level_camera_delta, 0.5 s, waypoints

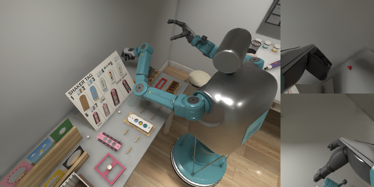R 173 552 885, -100 -5 -7, -5 -33 94, 96, tips 15 -12 123, 21 106 124, 4 106 125. L -103 846 976, -31 94 12, 85 33 -41, 0, tips 22 -44 80, 17 -48 125, 6 -44 74. Base. Camera 975, 0 79 62, 100 0 0

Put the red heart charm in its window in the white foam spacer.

R500500500500500500500 L482575543503486499500t500500501i500500500m500500500 B500500500
